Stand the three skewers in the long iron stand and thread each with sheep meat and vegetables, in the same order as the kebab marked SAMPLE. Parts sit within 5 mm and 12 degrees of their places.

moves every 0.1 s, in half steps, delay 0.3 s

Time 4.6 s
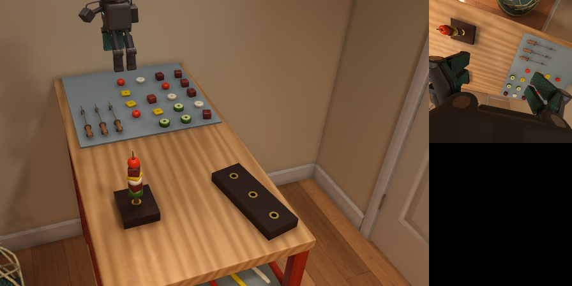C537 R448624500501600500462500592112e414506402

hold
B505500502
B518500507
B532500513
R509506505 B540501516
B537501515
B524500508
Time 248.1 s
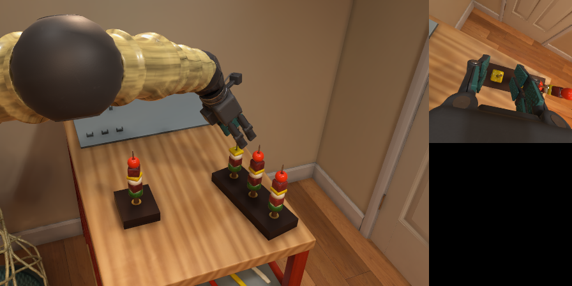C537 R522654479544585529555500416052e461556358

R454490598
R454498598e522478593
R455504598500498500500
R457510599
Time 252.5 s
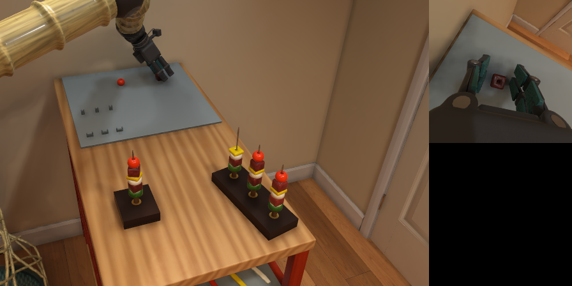C537 R461693621543585529556500417052e451583501

R500500500500500500496
hold
hold
R502480496
R505458487
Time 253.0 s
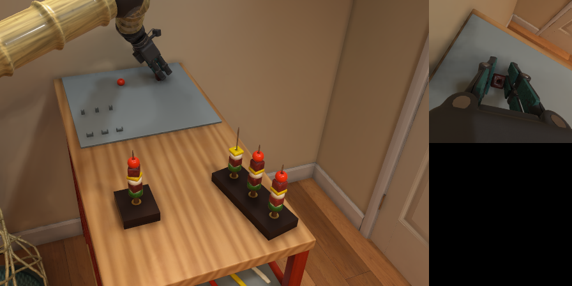C537 R461693621543585529556500417026e451583501

R518440460
R531438430
R540442413
R543450405
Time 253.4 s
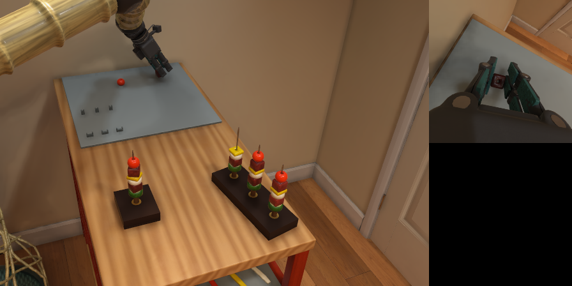C537 R463684615544585530556500417026e453577496

R544454403497502501500
R546458402
R547460400
R545462400e524454404
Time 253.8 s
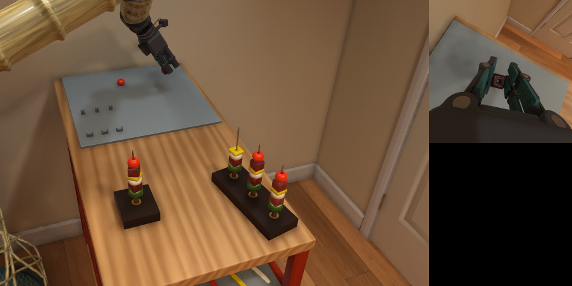C537 R471674598543585530556500417026e461565478

R545464400e520456402
R545466402
R547466400
R548468399
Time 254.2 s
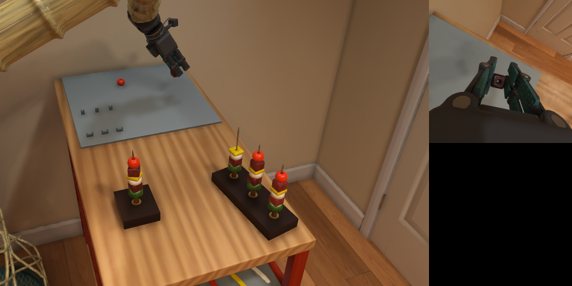C537 R481666577544585529556500417026e466555457

R546468398
R545468400
R545472400
R546472398
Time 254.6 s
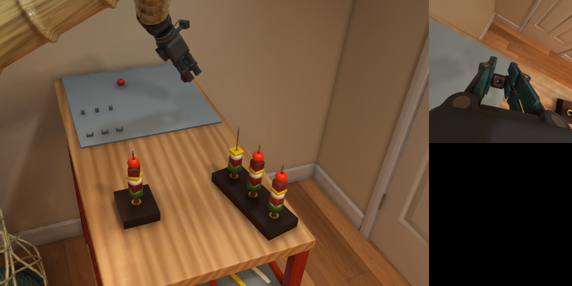C537 R491659556544585529556500417026e470549435

R546474398
R545472400500502500500
R547474400
R547476400
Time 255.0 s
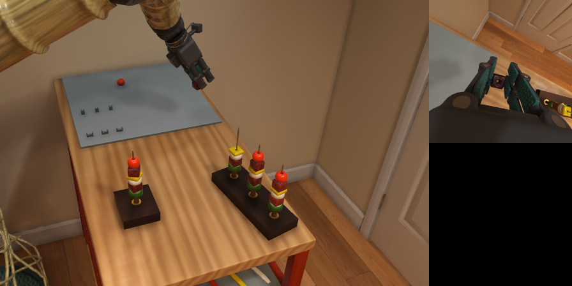C537 R501653534543585529556500417026e470546411

R548478399
R546480398
R545482400
R545486400
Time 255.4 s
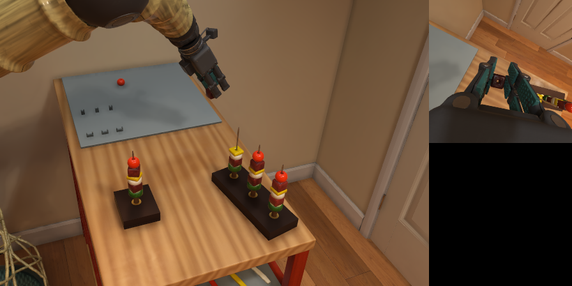C537 R513647509544585529555500417026e467546388

R544492403
R540498413
R530504437
R518506462
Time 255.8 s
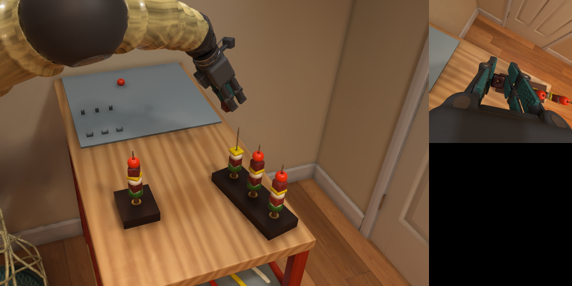C537 R521644490544585529555500417026e462550367

R506506485
R501502498
R499500502
hold
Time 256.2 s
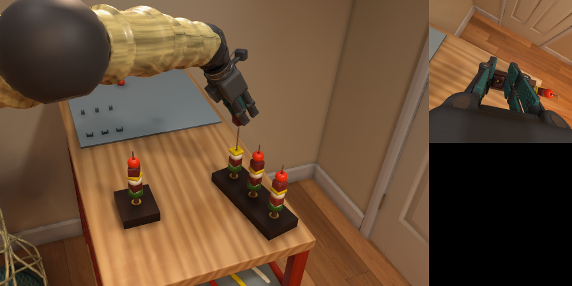C537 R526645480544585529555500417026e460554358

hold
R500506500
R499516502
R499524502
R499528502
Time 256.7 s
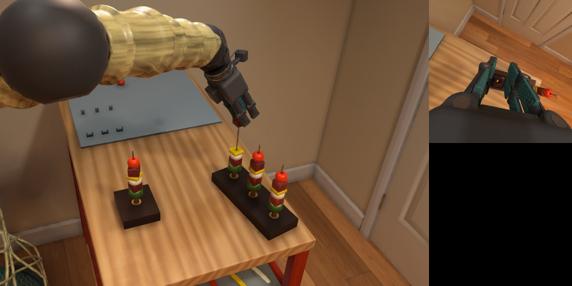C537 R526646480544585528555500416026e460554359

R500544500
R500560500e519528508
R499562502
R500550500
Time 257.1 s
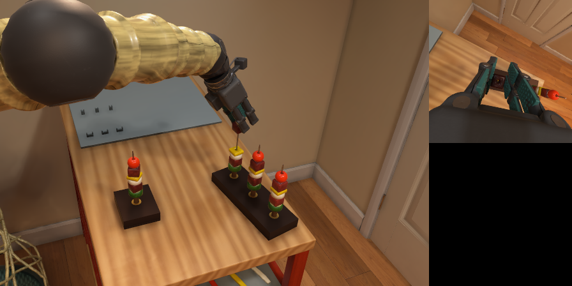C537 R526655480544585528555499417026e463556360

R498532499
R497520501
R497510501
hold
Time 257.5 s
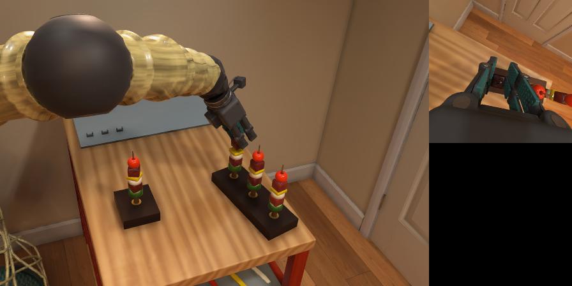C537 R526664480544585528555499417026e466561362

hold
R500500500500500500526
hold
hold
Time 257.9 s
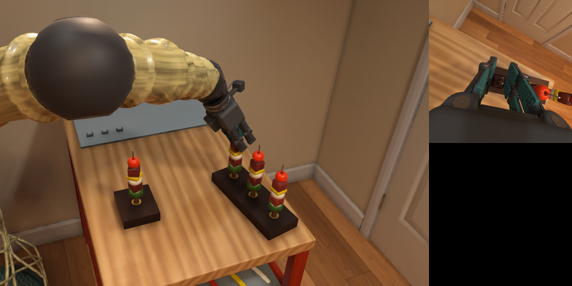C537 R526665480544585528555499417026e466561362

hold
R498496499
R494478498
R487454495
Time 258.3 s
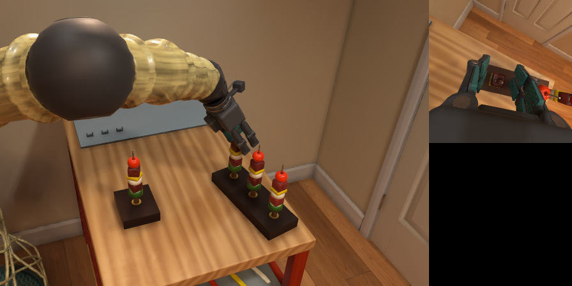C537 R526665480544585528555500417052e466561362

R477430499
R467418508
R451430534
R438452561
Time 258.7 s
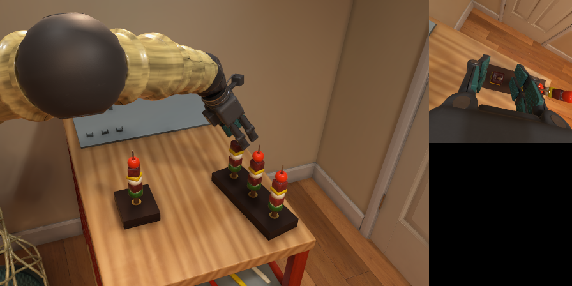C537 R524657479544585529555500416052e463558359

R433476580
R432490587
R432500587
R432504587e518478587
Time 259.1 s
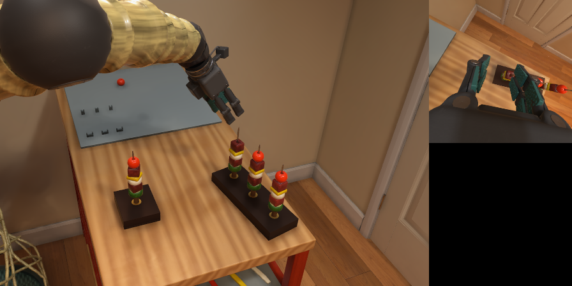C537 R512646490544585528555499416052e461549366

R434510588
R436514588
R437518586
R437518586
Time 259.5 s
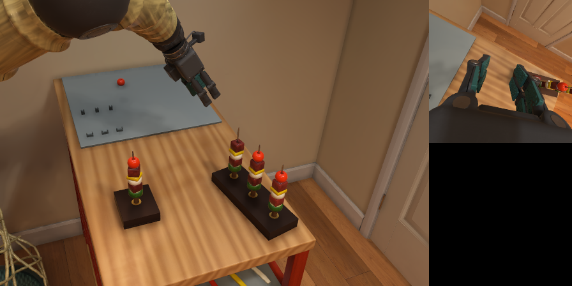C537 R497646509544585528555499416052e465543385

R437518586
R437522585
R438522587
R438524587
